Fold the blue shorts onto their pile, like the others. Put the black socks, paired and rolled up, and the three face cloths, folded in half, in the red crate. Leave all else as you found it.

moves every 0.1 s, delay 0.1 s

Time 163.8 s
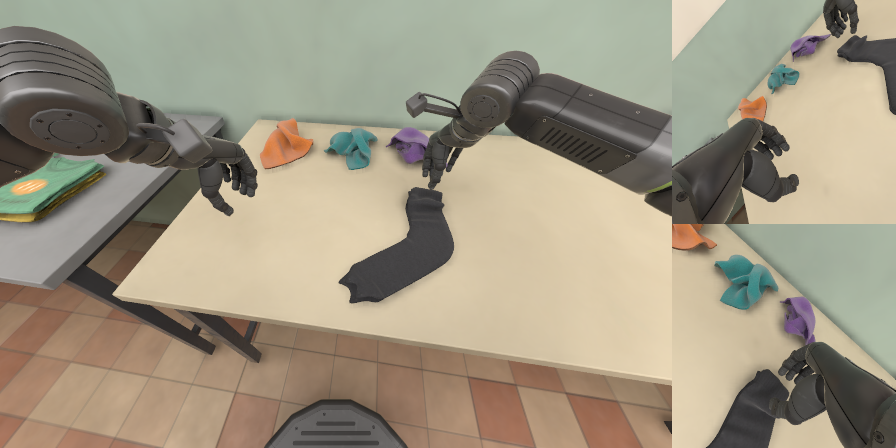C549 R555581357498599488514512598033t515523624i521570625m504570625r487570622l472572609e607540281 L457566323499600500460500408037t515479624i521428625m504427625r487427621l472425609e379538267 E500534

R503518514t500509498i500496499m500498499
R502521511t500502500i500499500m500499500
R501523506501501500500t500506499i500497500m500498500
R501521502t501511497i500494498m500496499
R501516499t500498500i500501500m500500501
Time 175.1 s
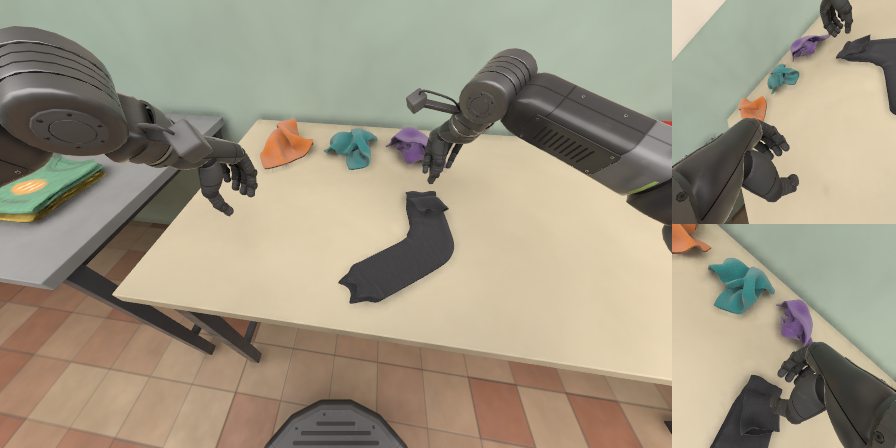C550 R556579358498599489515511598029t515525624i521568626m504569625r487569621l472570609e606543281 L458566323499600500460500408037t515479624i521428625m504427625r487427621l472425609e379538267 E500534

hold
R501499499
hold
hold
R501499499
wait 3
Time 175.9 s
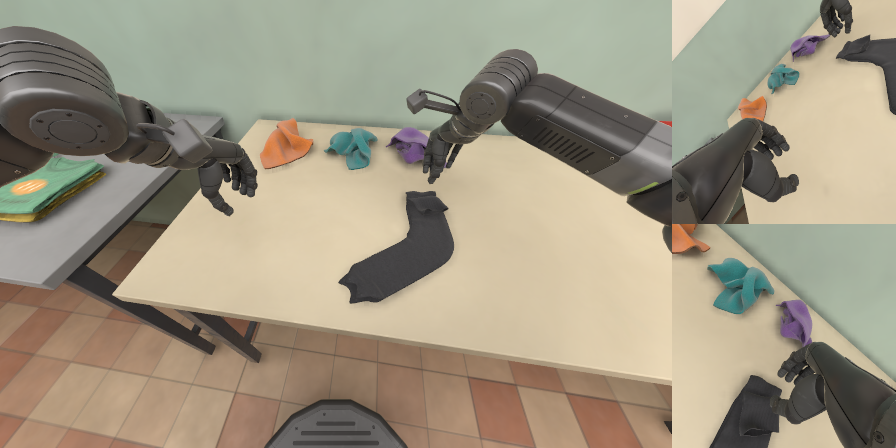C549 R556579358498599490515510598029t515525624i521568626m504569625r487569621l472570609e607543281 L457566323499600500460500408037t515479624i521428625m504427625r487427621l472425609e379538267 E500534

R500500498500501500500t500494500i500506499m500506500r500506500l501507500
R500501496500502500500t500489500i500512499m500512500r500512500l501512500
R501502494500502499500t500484500i500517500m500516500r500516500l500517500e502497498
R501503494501502499500t500483500i500517500m500517500r500515501l500516499
R500503494501503500500r500512500
R501505494500503500500t500493500i500506500
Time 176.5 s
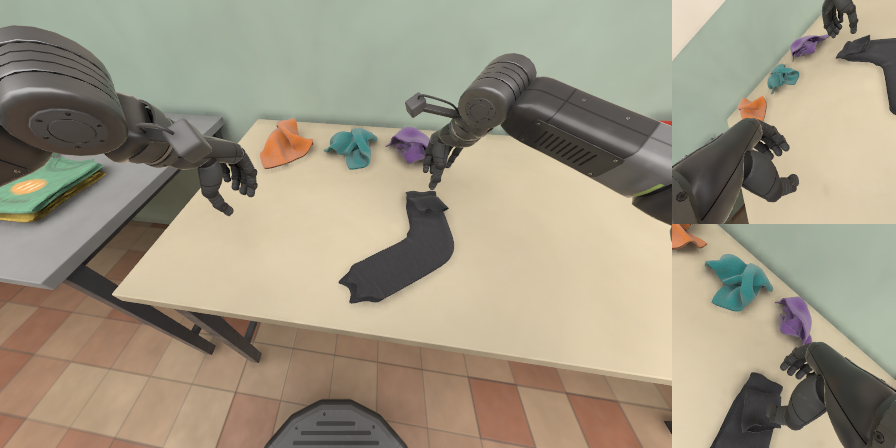C550 R556581356498600491519509598068t515506624i521589625m504589625r487589622l472591608e608542280 L458566323499600500460500408037t515479624i521428625m504427625r487427621l472425609e379538267 E500534

R500506494500503500500
R500506496501503500500
R500506497501503500500
R500506498
R500506499
